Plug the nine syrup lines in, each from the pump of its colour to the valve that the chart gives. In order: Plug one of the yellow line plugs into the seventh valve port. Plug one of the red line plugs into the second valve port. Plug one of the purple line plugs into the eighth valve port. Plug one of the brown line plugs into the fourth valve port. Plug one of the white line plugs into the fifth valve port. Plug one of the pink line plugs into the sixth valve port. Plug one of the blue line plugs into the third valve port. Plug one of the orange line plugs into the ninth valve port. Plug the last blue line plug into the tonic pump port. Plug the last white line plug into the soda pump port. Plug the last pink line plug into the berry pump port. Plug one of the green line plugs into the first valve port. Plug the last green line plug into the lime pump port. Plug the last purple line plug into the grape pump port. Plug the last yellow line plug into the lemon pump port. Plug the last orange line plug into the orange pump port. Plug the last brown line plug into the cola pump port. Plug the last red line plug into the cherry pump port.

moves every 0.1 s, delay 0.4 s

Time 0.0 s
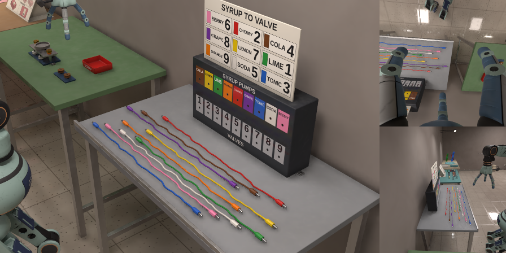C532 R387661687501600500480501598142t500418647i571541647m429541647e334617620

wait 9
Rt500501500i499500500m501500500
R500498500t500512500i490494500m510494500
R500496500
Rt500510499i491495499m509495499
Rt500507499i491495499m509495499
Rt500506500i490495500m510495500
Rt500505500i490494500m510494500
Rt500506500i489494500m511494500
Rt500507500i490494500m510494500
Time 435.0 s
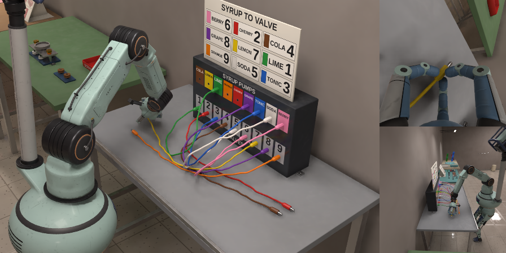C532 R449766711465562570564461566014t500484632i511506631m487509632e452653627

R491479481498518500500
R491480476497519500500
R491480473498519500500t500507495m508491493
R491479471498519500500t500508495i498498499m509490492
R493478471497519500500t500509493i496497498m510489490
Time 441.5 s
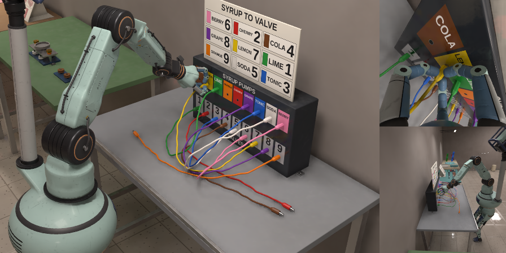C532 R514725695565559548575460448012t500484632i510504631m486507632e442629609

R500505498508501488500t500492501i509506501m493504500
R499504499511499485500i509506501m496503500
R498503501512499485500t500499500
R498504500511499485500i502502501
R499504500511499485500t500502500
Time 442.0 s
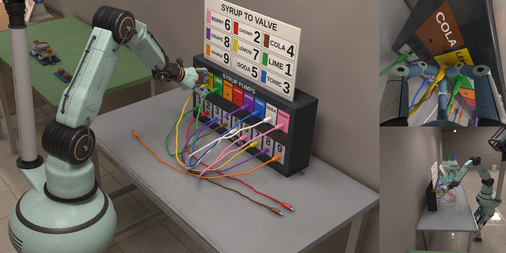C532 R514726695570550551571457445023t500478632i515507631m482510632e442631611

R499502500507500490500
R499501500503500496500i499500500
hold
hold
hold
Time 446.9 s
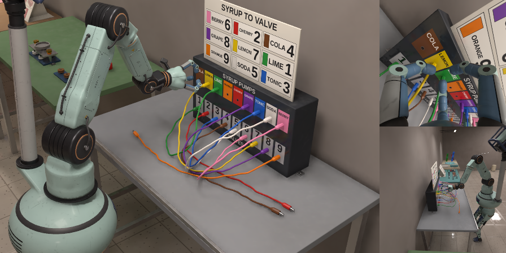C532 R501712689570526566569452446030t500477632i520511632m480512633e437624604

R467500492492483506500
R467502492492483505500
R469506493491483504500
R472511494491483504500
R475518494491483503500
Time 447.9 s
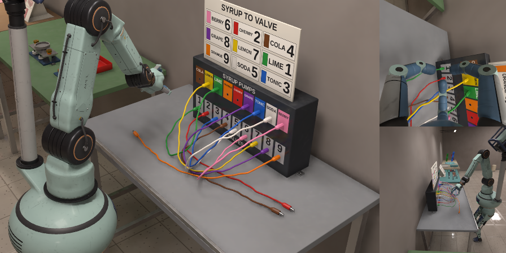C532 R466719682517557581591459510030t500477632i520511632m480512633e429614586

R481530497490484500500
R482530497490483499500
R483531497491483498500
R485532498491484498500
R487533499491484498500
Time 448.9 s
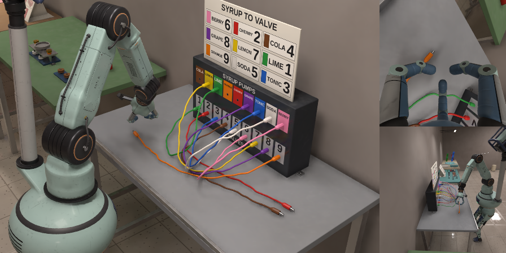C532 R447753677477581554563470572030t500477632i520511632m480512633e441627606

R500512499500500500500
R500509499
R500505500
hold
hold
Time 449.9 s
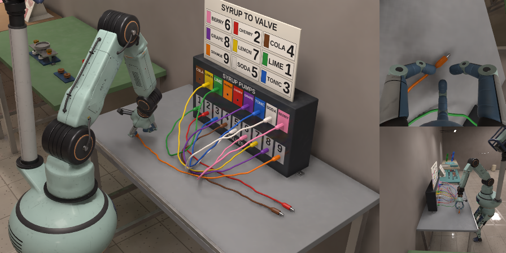C532 R445767678474584548556472578030t500477632i520511632m480512633e445635615

R496509504
R498508502
R500507501
R500505500
R500504500
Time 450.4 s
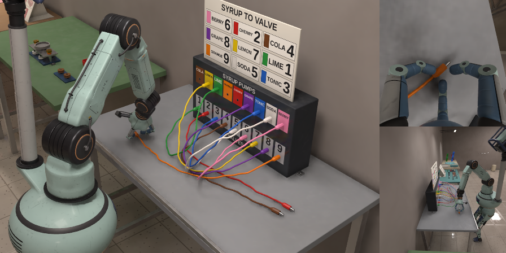C532 R442772681472584547554473580030t500477632i520511632m480512633e445640620

hold
hold
Rt500499501
hold
Rt500504501i496498500m504497500
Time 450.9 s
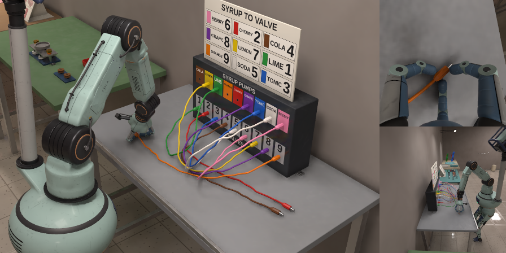C532 R441774682472584547554473580029t500478632i520511632m480512633e446641621

R501502500
Rt500504501i496498500m504497500
R502502501t500504500i496497500m505498500
R501503501i496497500m505498500
Rt500501500i501500500m505498500
R500504500i498499499m501499498
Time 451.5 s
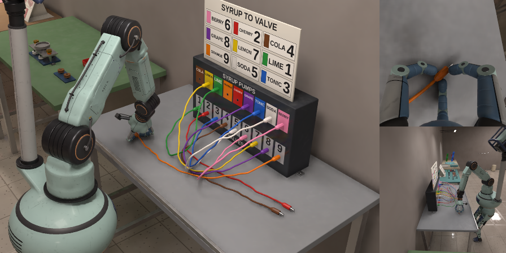C532 R442774681472584547554473580023t500481632i517510633m483509633e446641621

Rt500502498i495497497m503497496
R500505501
hold
Rm503497498
Ri496498500
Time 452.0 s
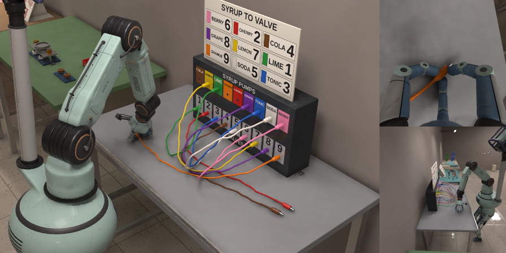C532 R442774681472584547554473580018t500483632i516509632m487509633e446642621

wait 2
R501498499506499504500i498499500
R501492499513499508500
R502487499517500509500t500503499i498499500m504496498
R501485498517500509500i498499500m504495497
R501484499517500509500t500504498i498498500m505495497
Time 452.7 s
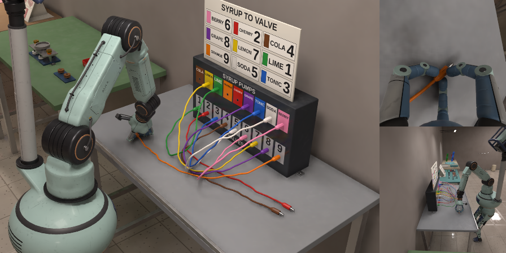C532 R442774682471583548554472580016t500484631i514508631m487508632e448642621

R501484499516501508500t500506497i497498499m506494495
R501482498513505506500
R502478498509511504500t500507496i497498498m508493494
R503475498506516502500i497498498m508492493
R504474497504518501500i497498499
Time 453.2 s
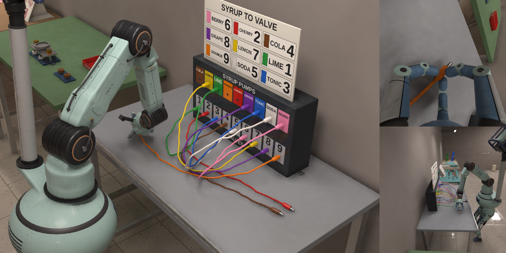C532 R442766682459559570560459569014t500484632i512506631m487508632e456645618

R507474497502518500500i498499500m508491493
R510473497502518500500
R511472496501518499500t500508495m508490492
R513471496500519499500
R515470496500519499500i497499499m509489491
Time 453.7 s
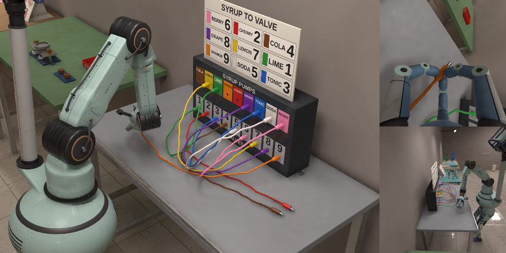C532 R444753681477547585576455546012t500484632i510505630m487508632e450636612

R517470496500519499500t500509494i496498499m510488490
R521470496499519499500t500510493m511488489
R523471495497519499500
R527469495497519500500m511488489
R528469495496518500500
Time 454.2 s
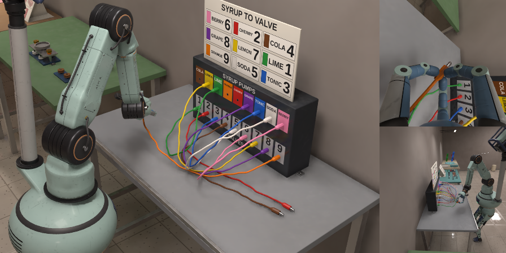C532 R453737679509547588586453517012t500484632i510505630m487508633e437623601

R532469494495519500500
R534470494495519501500
R538477493495518502500i498499500m511487488
R543483493494517503500
R545490493494516503500
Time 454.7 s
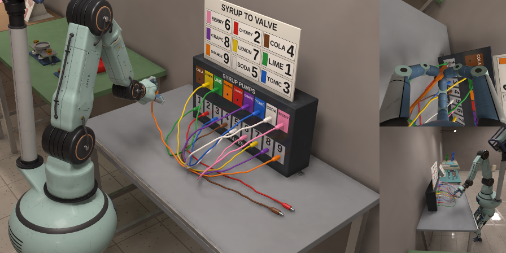C532 R468721676538551577587452489012t500484632i509505630m487507633e426614585

R546496493495515503500
R549499492495514503500i500499501
R549501492495514503500
R547507492495513503500
R543514492496511503500
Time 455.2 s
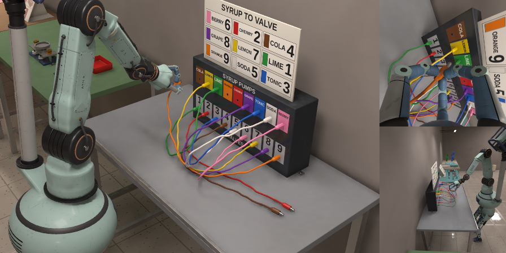C532 R491711671557560556582453466012t500484632i509505630m487507633e426613582

R532521495498507502500
R521523498i501500502
R515519502
R511513505t500508494i502501502m508491492
R509508506
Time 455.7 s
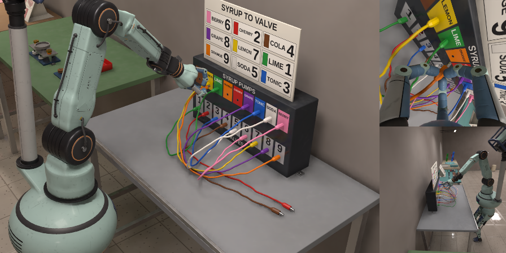C532 R516716666564567537576455452012t500484632i509505630m487507633e436618591

R508504506m509490491
R507502505t500508496i494497496m511494493
R506500505
R504500503
R503500502
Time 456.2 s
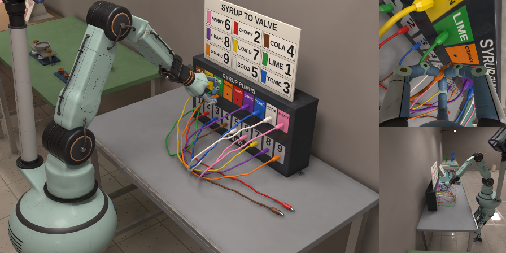C532 R523724668564568536575455452013t500484632i510506631m487507633e442623596

hold
hold
hold
hold
hold
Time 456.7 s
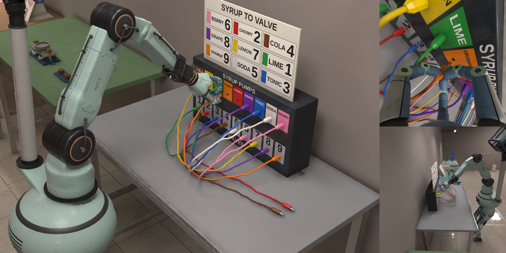C532 R525724670564568536575455452010t500485633i508505628m488509633e444624597

R503501501499501501500
R505501502498501502500
R506502502
R506502502499500502500
R505502501
R504501501
R503501501
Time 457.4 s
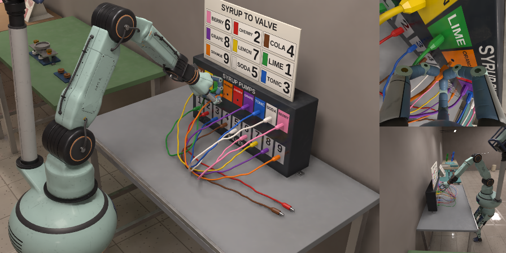C532 R527724670563569535575455452010t500485633i508505628m488509633e445625598

R503501502
R503500502
R503500502
R502500502
hold
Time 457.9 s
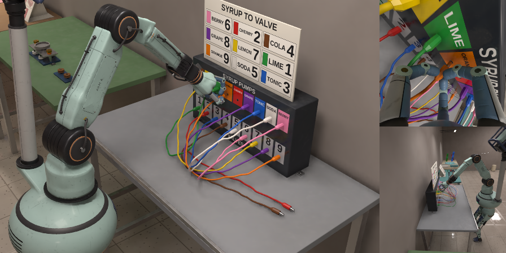C532 R529725671562571534576456452010t500485633i508505628m488509633e446626599

Rt500508495i496498499m511492492
Rt500509494i495497498m512491491
Rt500510493i494497497m514491489
Rt500511493i494496497m514490489
hold
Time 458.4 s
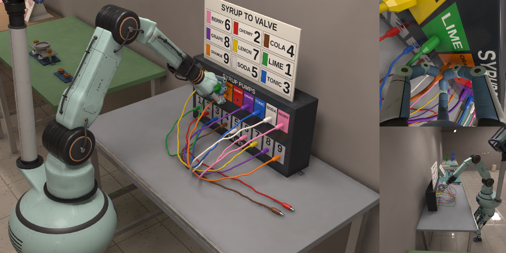C532 R530725672562571534576456452010t500485633i507504628m488509633e447626599

hold
R501499501
R502498502
R503498503500500499500
R504499503t500512493m515490488
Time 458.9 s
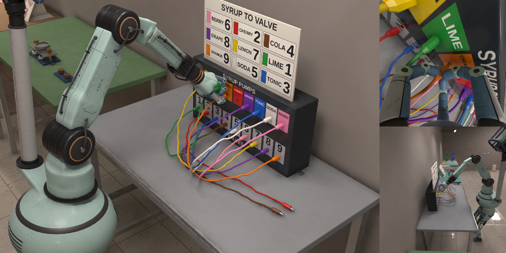C532 R530725672562571534576456452008t500485633i505503627m488508634e447626599

R505499504501500499500
hold
R503499502
hold
hold
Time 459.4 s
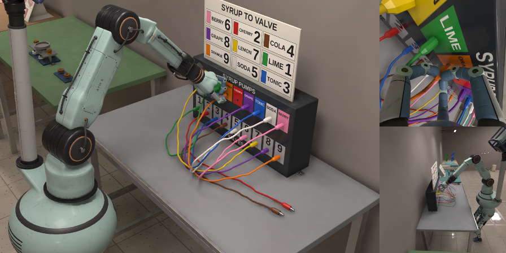C532 R531725672563570534576456452007t500485634i504502626m488509634e447627600

hold
R500500501t500511492i498499500m514490489
R499501500t500503496i505503504m506495494
R498501500t500495498i513508506m496500497
R499501500t500492499i516509507m493502498
R499501498502499497500t500492500i514508505m491502499
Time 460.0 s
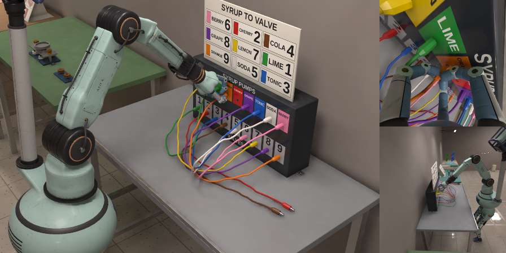C532 R531725673563570535576456452007t500485634i503502626m488509634e447627600

R500501498505499494500t500493500m492503500
R501502499507499493500i509505503m497501500
R501504499508498492500t500497500m500501500
R500504499510498491500i506503502m501500500
R499503499511498490500t500499501i503502502
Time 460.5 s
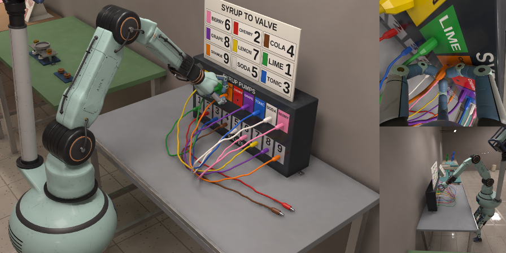C532 R531725672565567537574454451025t500478632i516509631m481511632e447626599

R499503499511498489500i498499500
R500503500511498488500t500500501
R500504500510498488500t500501501i497498499
R500504499511498488500t500501500i498499499
R500503499511498489500t500501500
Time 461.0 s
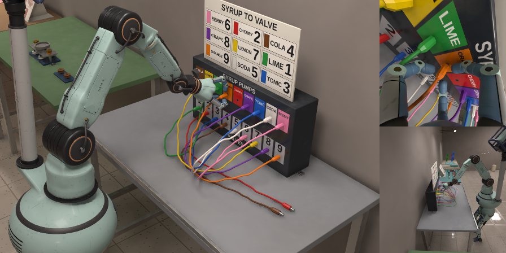C532 R531725672573547550569452445035t500475632i524513634m480512632e449628601

R500502499507499493500
Rt500501500
R501501499500500498500
hold
hold
